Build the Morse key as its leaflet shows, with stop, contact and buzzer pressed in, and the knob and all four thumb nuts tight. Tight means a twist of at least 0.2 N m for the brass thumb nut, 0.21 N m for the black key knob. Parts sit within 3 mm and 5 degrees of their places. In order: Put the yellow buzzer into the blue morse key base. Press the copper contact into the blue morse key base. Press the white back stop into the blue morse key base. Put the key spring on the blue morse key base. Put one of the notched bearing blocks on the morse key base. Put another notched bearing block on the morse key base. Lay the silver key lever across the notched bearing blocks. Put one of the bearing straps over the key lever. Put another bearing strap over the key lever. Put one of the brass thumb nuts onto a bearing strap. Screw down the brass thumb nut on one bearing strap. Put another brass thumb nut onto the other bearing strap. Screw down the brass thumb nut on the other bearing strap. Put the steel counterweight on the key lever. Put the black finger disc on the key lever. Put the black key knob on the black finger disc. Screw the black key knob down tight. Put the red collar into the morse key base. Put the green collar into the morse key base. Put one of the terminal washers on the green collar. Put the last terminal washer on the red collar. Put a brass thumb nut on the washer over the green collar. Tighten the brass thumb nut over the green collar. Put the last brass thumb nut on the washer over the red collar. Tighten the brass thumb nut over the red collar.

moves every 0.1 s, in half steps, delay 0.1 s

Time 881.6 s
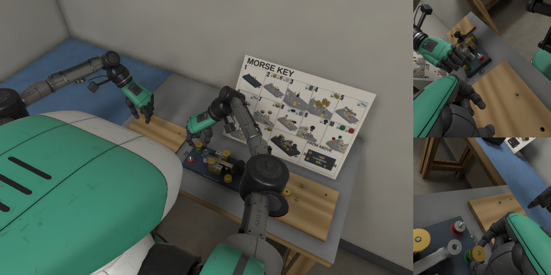C550 R495702410500600500400500492015t515526624i515567625m507545569r490542561l478541556e532642335 L445691430500600500414500550015t515475624i515432626m506457574r490460566l479461559e375634381

Rt490501500i509500500
Rt485505500i513495500
Rt487507500i512493500
Rt494508499i506492499
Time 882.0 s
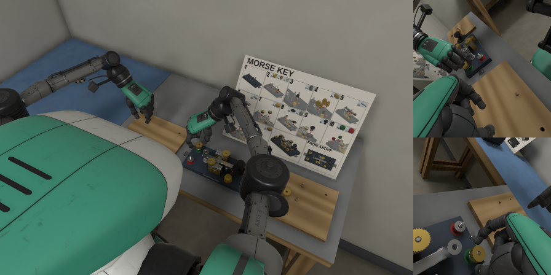C550 R495702410500600500400500492010t500529624i529564625m507545569r490542561l478541556e532642335 L445691430500600500414500550015t515475624i515432626m506457574r490460566l479461559e375634381

Rt503509499i499491499
Rt508510499i495490498
Rt509507500i494492498
Rt508505500
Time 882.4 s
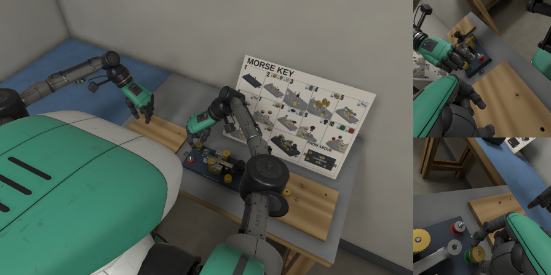C550 R495702410500600500400500492001t502535624i529559625m507545569r490542561l478541556e532642335 L445691430500600500414500550015t515475624i515432626m506457574r490460566l479461559e375634381

Rt508505499i495494497
Rt509505498i495494497
Rt510506498i494494497
Rt510506498i494493497
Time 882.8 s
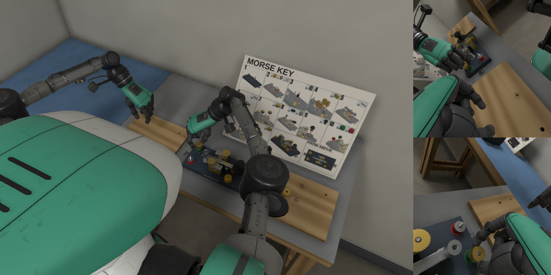C550 R495702410500600500400500492006t505532624i524562625m507545569r490542561l478541556e532642335 L445691430500600500414500550015t515475624i515432626m506457574r490460566l479461559e375634381

Rt510507498i494493497
Rt510508497i495492497
Rt509509497i496491497
Rt504500500i497500500
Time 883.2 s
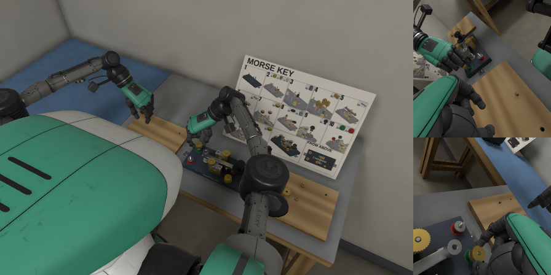C550 R495702410500600500400500492010t513529624i517564625m507545569r490542561l478541556e532642335 L445691430500600500414500550015t515475624i515432626m506457574r490460566l479461559e375634381

Rt502498500i498503500
Rt501496500i499505500
Rt499497500i502503500
Rt493499500i507501500
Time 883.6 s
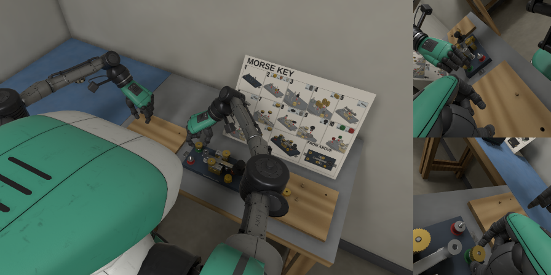C550 R495702410500600500400500492016t515526624i516569625m507545569r490542561l478541556e532642335 L445691430500600500414500550015t515475624i515432626m506457574r490460566l479461559e375634381

Rt487503500i512496500
Rt486507500i513493500
Rt491508500i509493500
Rt499509499i501492499
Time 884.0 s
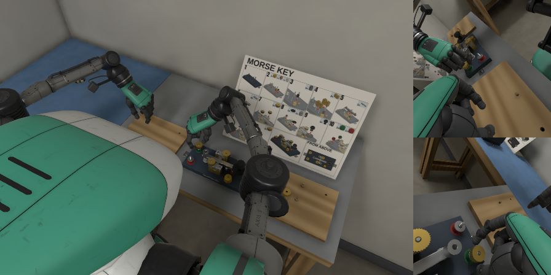C550 R495702410500600500400500492008t499531624i531563625m507545569r490542561l478541556e532642335 L445691430500600500414500550015t515475624i515432626m506457574r490460566l479461559e375634381

Rt506510499i496491498
Rt508510499i494490498
Rt508505500i495493498
Rt508505500
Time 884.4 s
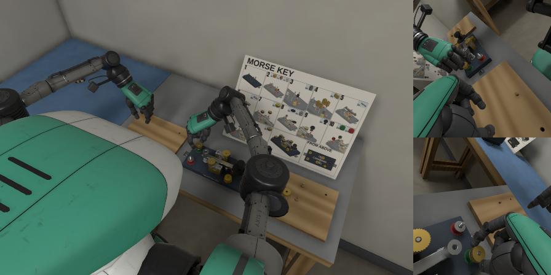C550 R495702410500600500400500492001t501536624i528559626m507545569r490542561l478541556e532642335 L445691430500600500414500550015t515475624i515432626m506457574r490460566l479461559e375634381

Rt509505499i495494497
Rt510505498i494494497
Rt511505498i494493497
Rt511506498i494493497
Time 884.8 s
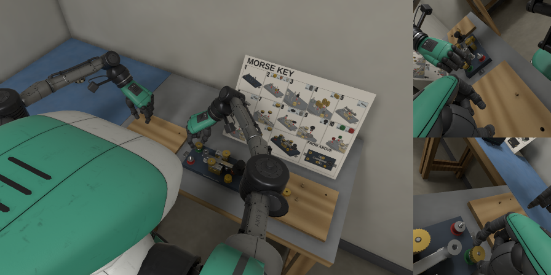C550 R495702410500600500400500492007t506532624i524562626m507545569r490542561l478541556e532642335 L445691430500600500414500550015t515475624i515432626m506457574r490460566l479461559e375634381

Rt510508497i494492497
Rt509509497i495491497
Rt508510497i497491497
Rt503499500i498501500
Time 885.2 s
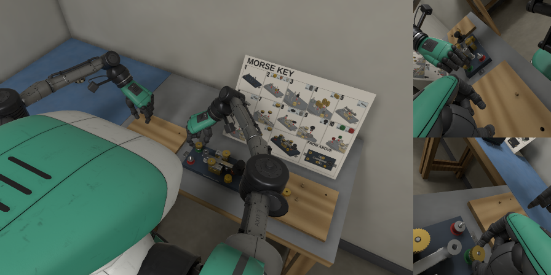C550 R495702410500600500400500492010t514529624i516564625m507545569r490542561l478541556e532642335 L445691430500600500414500550015t515475624i515432626m506457574r490460566l479461559e375634381

Rt501496500i499504500
Rt500496500i500504500
R499500498t495498500i505503500
Rt489501500i510499500
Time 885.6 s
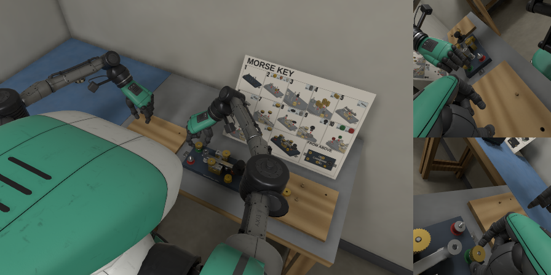C550 R495702410500600500400500492016t513525624i517569625m507545569r490542561l478541556e532642335 L445691430500600500414500550015t515475624i515432626m506457574r490460566l479461559e375634381

Rt486505500i514495500
Rt488507500i511493500
Rt496508499i504492499
Rt504510499i498491498
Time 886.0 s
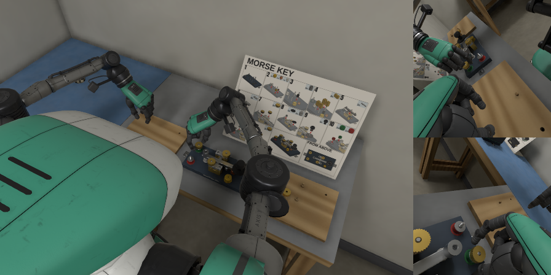C550 R495702410500600500400500492006t499532624i531562625m507545569r490542561l478541556e532642335 L445691430500600500414500550015t515475624i515432626m506457574r490460566l479461559e375634381

Rt508511499i494490498
Rt509506500
hold
Rt509505499i495494497
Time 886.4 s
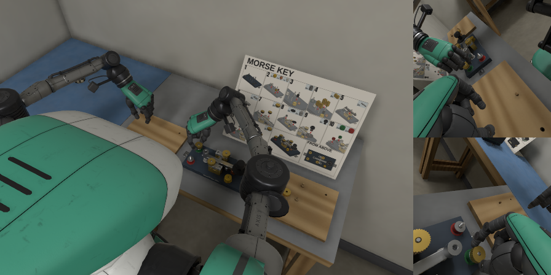C550 R495702410500600500400500492002t502534624i528559626m507545569r490542561l478541556e532642335 L445691430500600500414500550015t515475624i515432626m506457574r490460566l479461559e375634381

Rt510506499i495494497
Rt510506498i494494497
Rt511507498i494493497
Rt511508497i494493497
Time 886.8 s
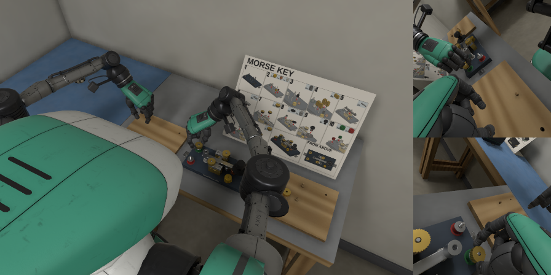C550 R495702410500600500400500492007t507531624i522562625m507545569r490542561l478541556e532642335 L445691430500600500414500550015t515475624i515432626m506457574r490460566l479461559e375634381

Rt510509497i495492497
Rt508510497i496491497
Rt504500500i497501500
Rt502497500i498504500
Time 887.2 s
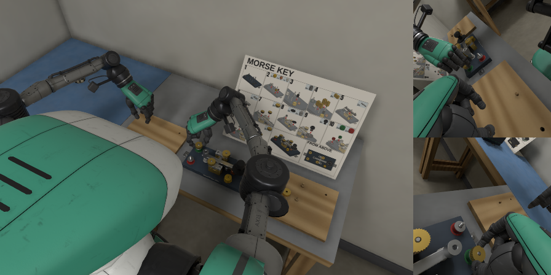C550 R495702410500600500400500492011t513529624i515564625m507545569r490542561l478541556e532642335 L445691430500600500414500550015t515475624i515432626m506457574r490460566l479461559e375634381

Rt502496500i500505500
Rt498497500i503503500
Rt492500500i509500500
Rt486504500i513496500
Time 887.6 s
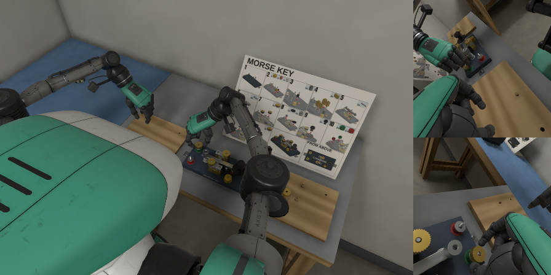C550 R495702410500600500400500492016t511525624i519568625m507545569r490542561l478541556e532642335 L445691430500600500414500550015t515475624i515432626m506457574r490460566l479461559e375634381

Rt486507500i512493500
Rt493508499i507493499
Rt501509499i500492499
Rt507510499i495490498
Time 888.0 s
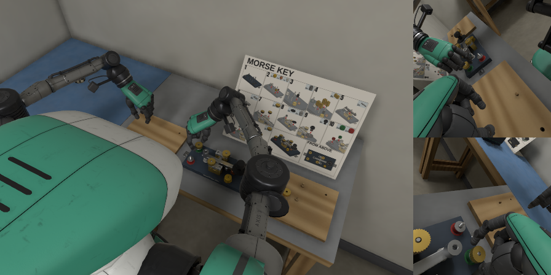C550 R495702410500600500400500492003t500534624i530560625m507545569r490542561l478541556e532642335 L445691430500600500414500550015t515475624i515432626m506457574r490460566l479461559e375634381

Rt508510499i494490498
Rt508506500i495493498
Rt509505500i495494498
Rt510505499i495494497
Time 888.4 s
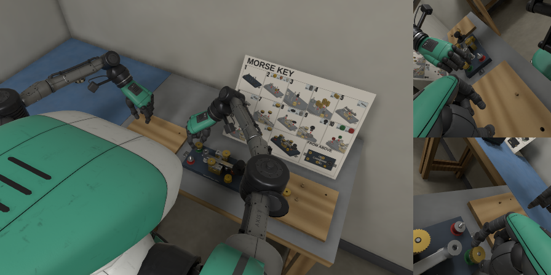C550 R495702410500600500400500492002t501534624i527559625m507545569r490542561l478541556e532642335 L445691430500600500414500550015t515475624i515432626m506457574r490460566l479461559e375634381

Rt511505498i495494497
Rt511506498i494494497
Rt512507498i494493497
Rt511508498i494493497
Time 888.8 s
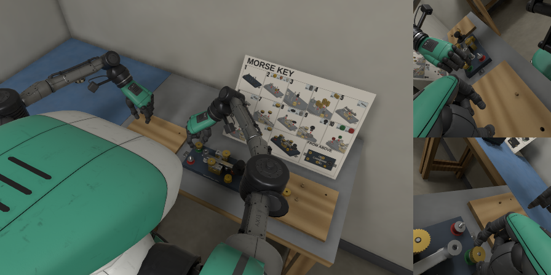C550 R495702410500600500400500492008t507531624i521563625m507545569r490542561l478541556e532642335 L445691430500600500414500550015t515475624i515432626m506457574r490460566l479461559e375634381

Rt511509497i496492497
hold
Rt505498500i498502500
Rt505495500i499505500
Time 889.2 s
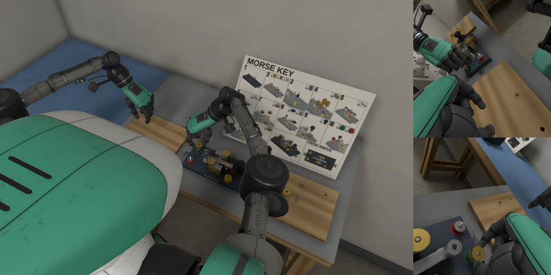C550 R495702410500600500400500492010t511529624i516564625m507545569r490542561l478541556e532642335 L445691430500600500414500550015t515475624i515432626m506457574r490460566l479461559e375634381

Rt503495500i501505500
Rt496498500i506502500
Rt488503500i511498500
Rt485507500i513494500
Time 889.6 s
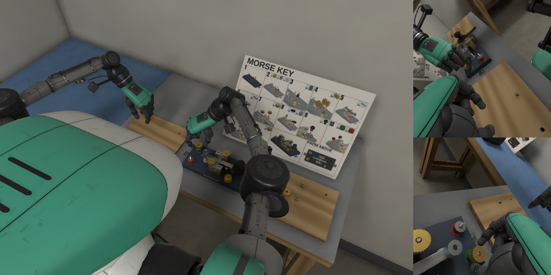C550 R495702410500600500400500492016t509525624i522568625m507545569r490542561l478541556e532642335 L445691430500600500414500550015t515475624i515432626m506457574r490460566l479461559e375634381

Rt489508500i509493500
Rt498508500i503492500
Rt505510499i497491498
Rt508510499i494490497
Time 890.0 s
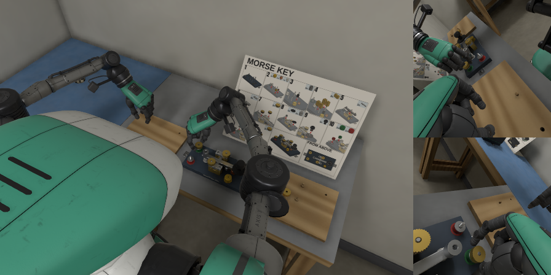C550 R495702410500600500400500492002t500535624i530559625m507545569r490542561l478541556e532642335 L445691430500600500414500550015t515475624i515432626m506457574r490460566l479461559e375634381

Rt509506500i495493498
hold
Rt509505499i495494498
Rt510505498i494494497
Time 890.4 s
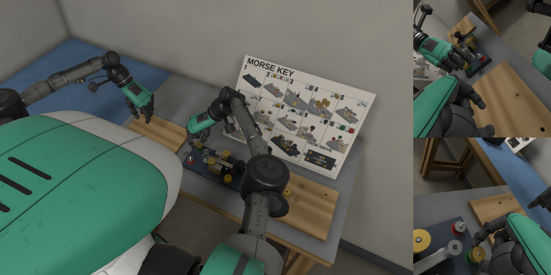C550 R495702410500600500400500492002t502535624i527559625m507545569r490542561l478541556e532642335 L445691430500600500414500550015t515475624i515432626m506457574r490460566l479461559e375634381

Rt511505498i493494497
Rt512506498i494494497
Rt513507498i495493497
Rt513507498i495493497
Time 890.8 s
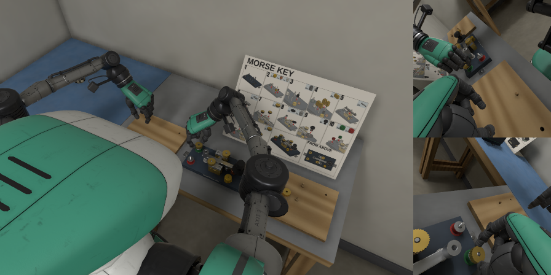C550 R494702410500600500400500492007t505532623i520562625m507545569r490542561l478541556e532642335 L445691430500600500414500550015t515475624i515432626m506457574r490460566l479461559e375634381

Rt512508498
Rt509507498i498493498
Rt508502500i500499500
Rt507495500i499505500
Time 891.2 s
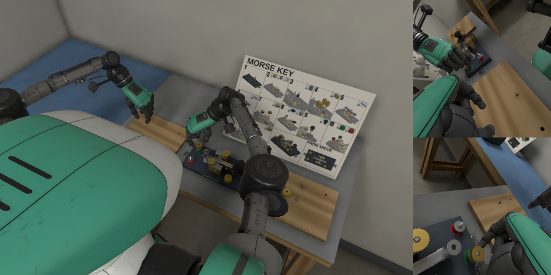C550 R494702410500600500400500492009t508530623i516564625m507545569r490542561l478541556e532642335 L445691430500600500414500550015t515475624i515432626m506457574r490460566l479461559e375634381

Rt507495501i499506500
hold
Rt501498500
hold
hold
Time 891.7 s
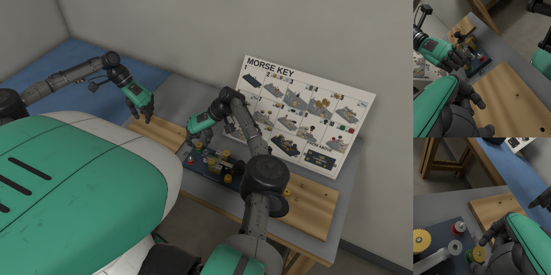C550 R495702410500600500400500492017t515524624i515570625m507545569r490542561l478541556e532642335 L445691430500600500414500550015t515475624i515432626m506457574r490460566l479461559e375634381

Rm500500501
Rt500500501m500500502r500500502l500500501
Rl500500502
R500500500m499500502r500500502
Rm499500502
R502502499r500499501l500499501
Rm500500502
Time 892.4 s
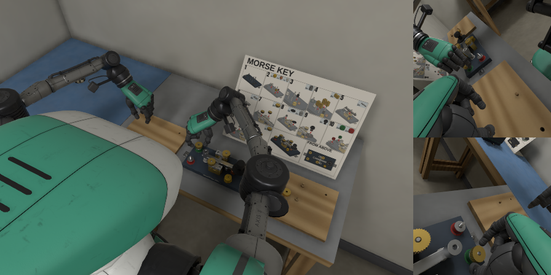C550 R495703410500600500400500492018t515524625i515570625m506544572r490542564l478541558e532642335 L445691430500600500414500550015t515475624i515432626m506457574r490460566l479461559e375634381

R501502497r500499501
Rm500500501r500499501l501499501
Rm500499501r500499501
R500500500r500499501
hold
